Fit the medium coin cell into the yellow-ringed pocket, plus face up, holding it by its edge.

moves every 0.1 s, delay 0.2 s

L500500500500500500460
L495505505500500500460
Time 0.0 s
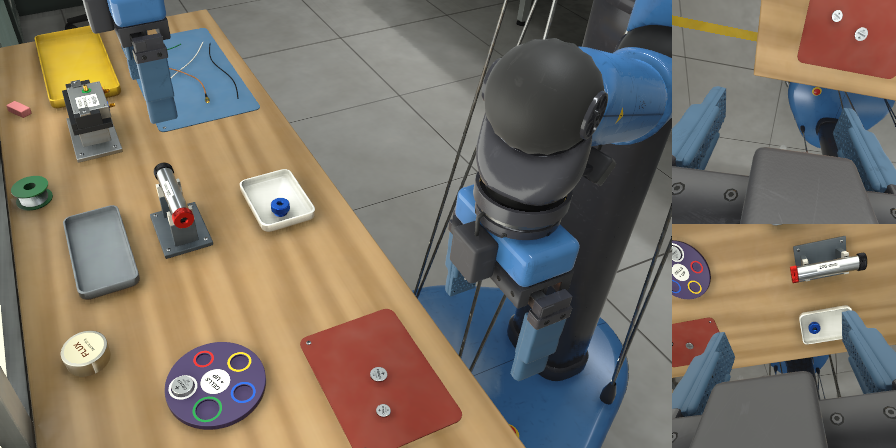C541 R445595413500600500460500591094e500560466 L530615345500600500460500591094e580582403

L487514512500500500460
L480524519500500500460
L475532524500500500463
L473537526
L473539525
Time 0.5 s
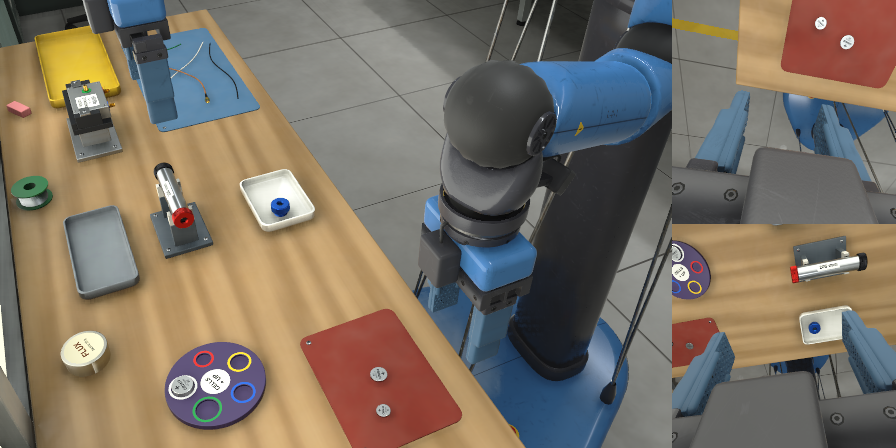C541 R445595413500600500460500591094e500560466 L522625353500600500460500591043e581582405

L476541523
L478544521
L483541516
L489534510
L494526505
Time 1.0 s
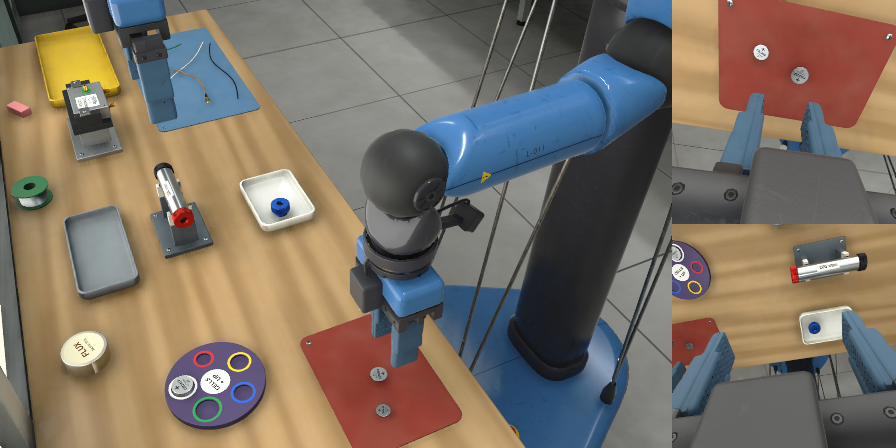C541 R445595413500600500460500591094e500560466 L510648364501600500460501591034e578582405

L497518502
L499509501
L500503500
hold
hold
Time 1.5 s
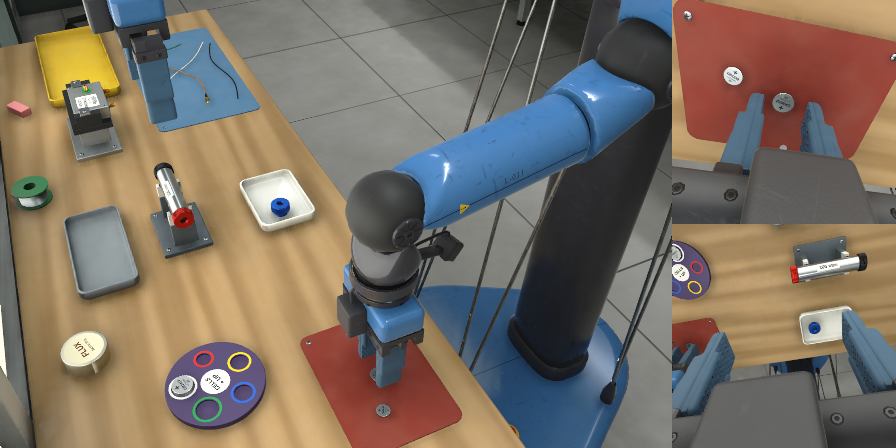C541 R445595413500600500460500591094e500560466 L508657366500600500460500591034e576581404

L500500500500500500496
L500504500
L500508500
L500508500
L500505500500500500496
hold
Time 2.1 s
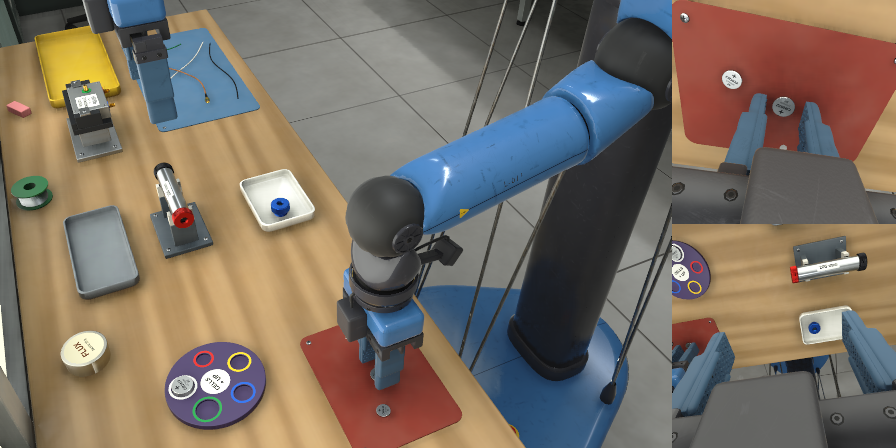C541 R445595413500600500460500591094e500560466 L508659366500600500460500591030e575581404

L501500501500500500497
hold
L500500500500500500496
L500500500
L500499500500500500496
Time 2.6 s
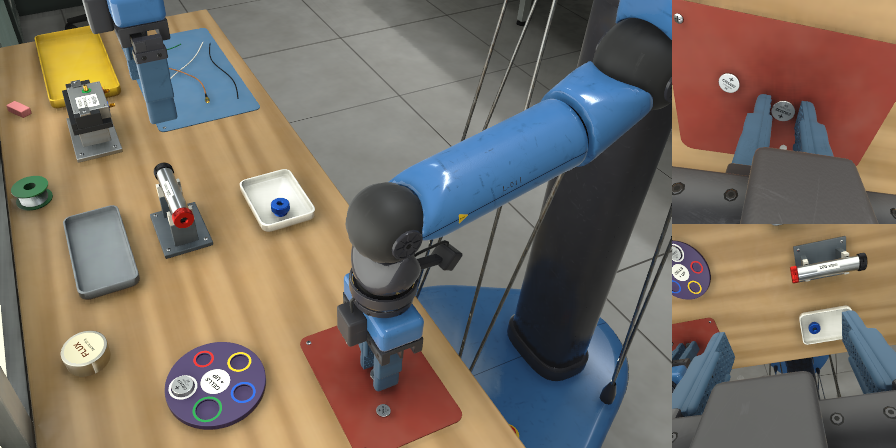C541 R445595413500600500460500591094e500560466 L508660366500600500460500591020e575581403

hold
L500500500500500500496
L500499500500500500505
L497494500
L492489501
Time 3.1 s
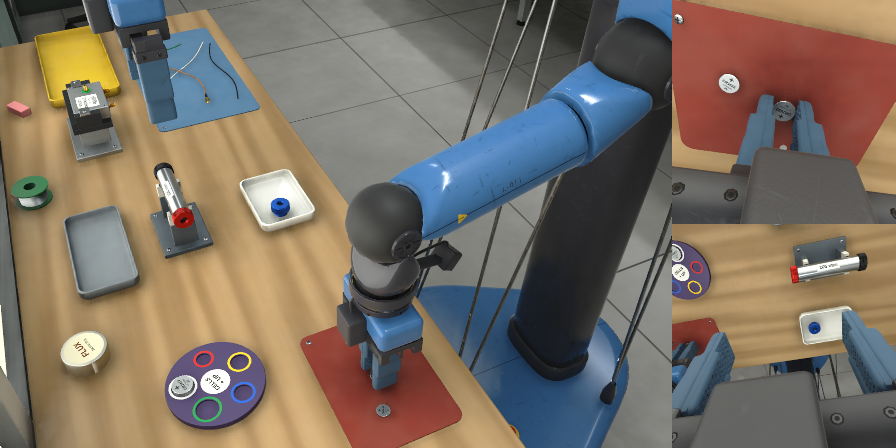C541 R445595413500600500460500591094e500560466 L508660366500600500460500591019e575581403

L480487502
L468488503
L458492504
L453496504
L450499504
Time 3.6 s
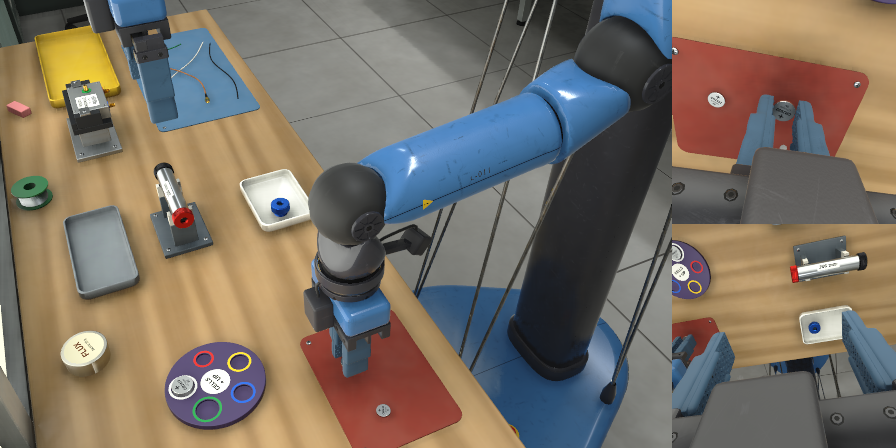C541 R445595413500600500460500591094e500560466 L494654367501600500460500591019e565579400

L452500505
L461500504
L470501503
R501499501 L481501502
L489500501
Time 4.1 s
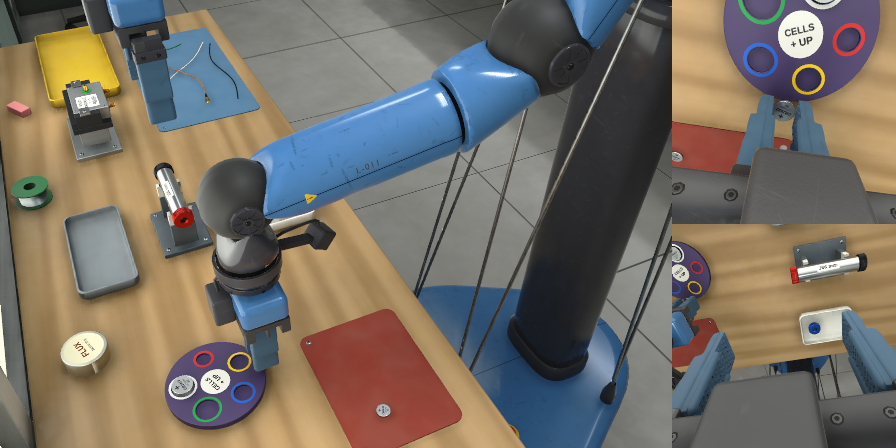C541 R445595413500600500460500591094e500560466 L471655369501600500460500591019e542569394

L495499501
hold
hold
hold
L498505501
L496510503
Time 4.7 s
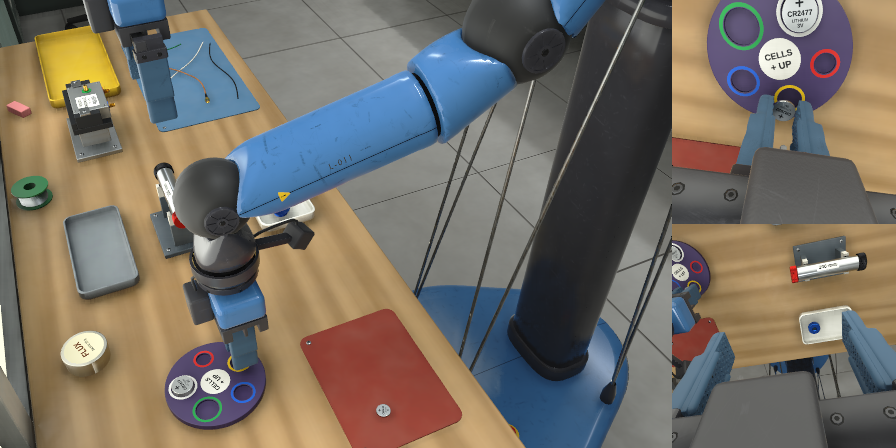C541 R445595413500600500460500591094e500560466 L468655369500600500460500591019e538567393

L497509503
L499505501
L500503500
L501502500
hold
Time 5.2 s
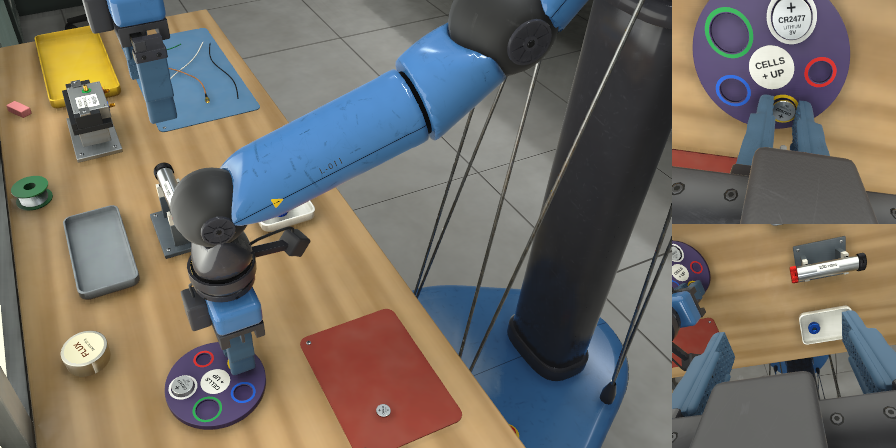C541 R445595413500600500460500591094e500560466 L466659370500600500460500591019e534564393

hold
hold
L500500500500500500510
L500499500500500500505
hold
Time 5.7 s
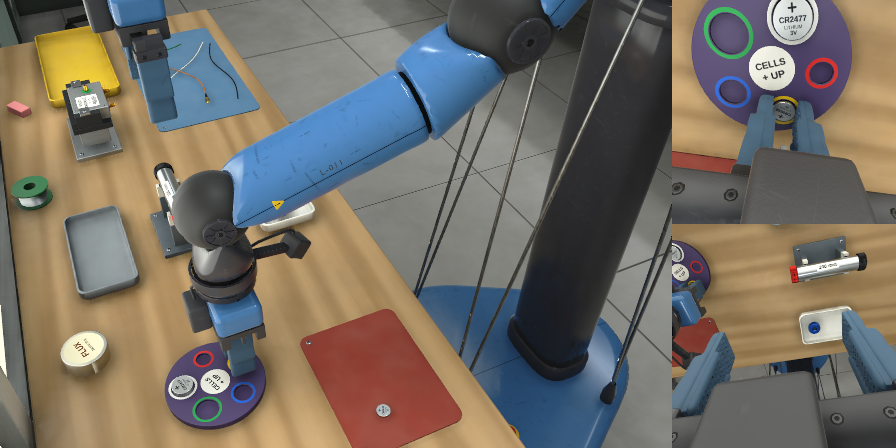C541 R445595413500600500460500591094e500560466 L467659370500600500460500591019e534564392

hold
hold
hold
hold
hold
L500500500500500500504
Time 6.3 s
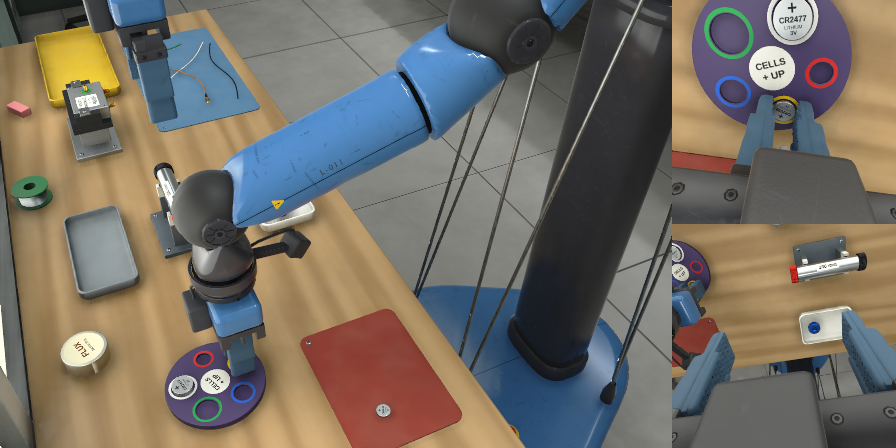C541 R445595413500600500460500591094e500560466 L467659370500600500460500591024e534564393

hold
L500498500
L500493500
L501487500500500500526
L501478500
L500471500
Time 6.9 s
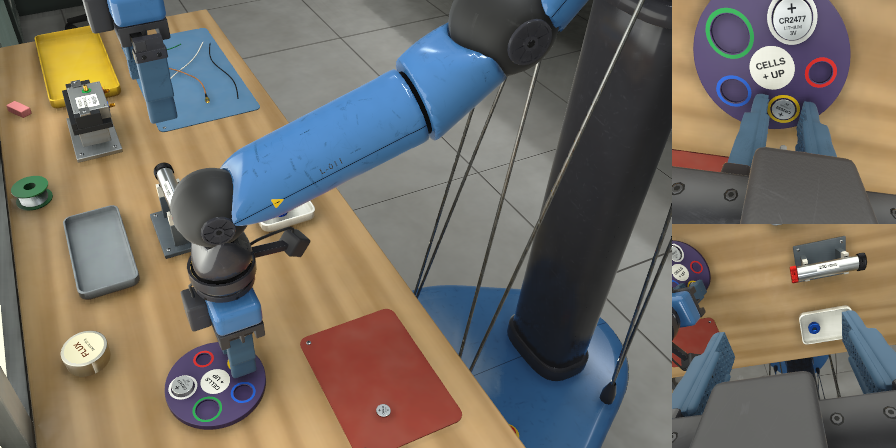C541 R445595413500600500460500591094e500560466 L467657370500600500460500591035e536566393

L500469500
L500470500
L500475500
L500482501
L500490501
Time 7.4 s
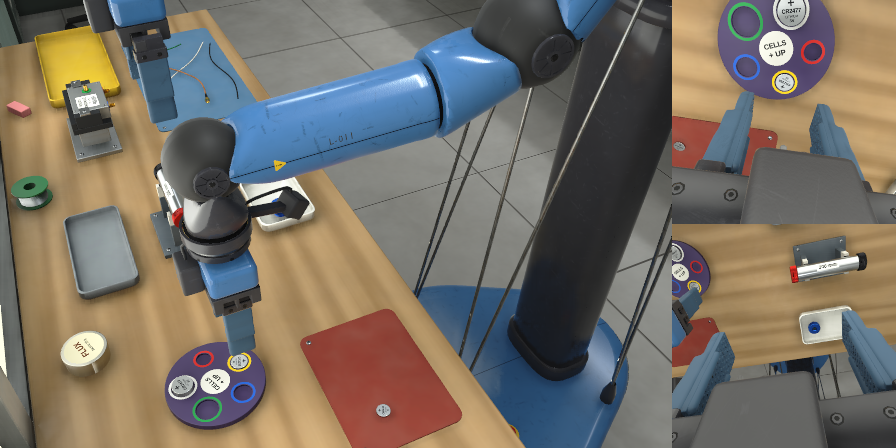C541 R445595413500600500460500591094e500560466 L467641370500600500460500591050e542569395

L500496500
hold
hold
hold
hold
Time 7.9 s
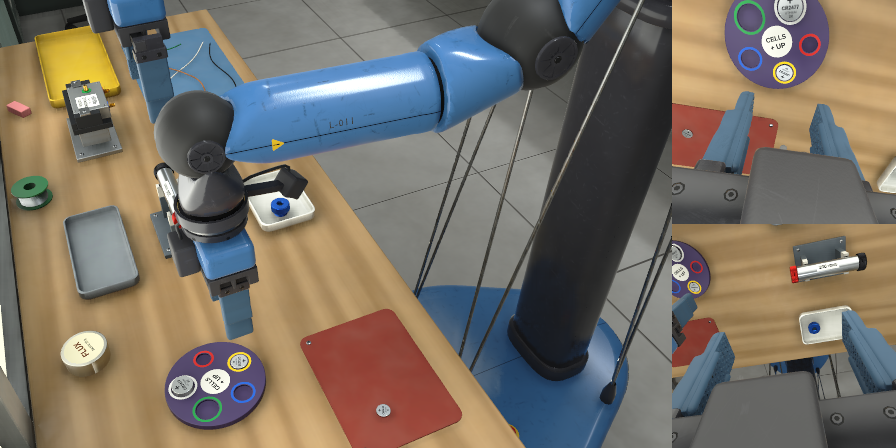C541 R445595413500600500460500591094e500560466 L467638370500600500460500591050e542569395

hold
hold
hold
hold
hold
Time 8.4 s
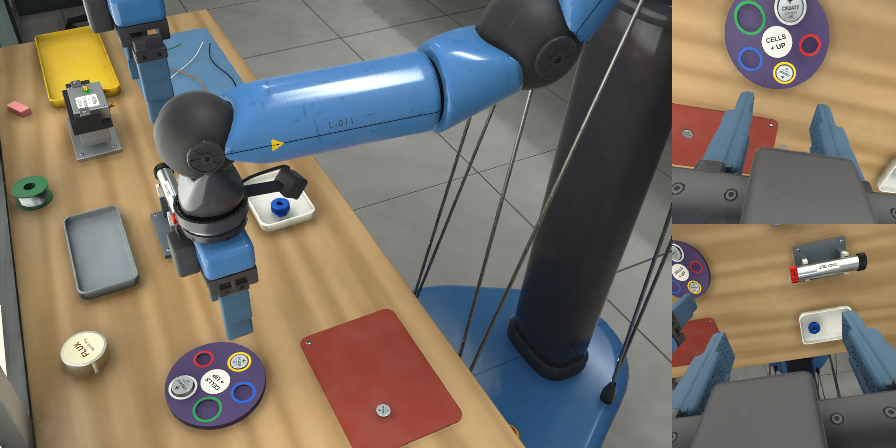C541 R445595413500600500460500591094e500560466 L467638370500600500460500591050e542569395

done
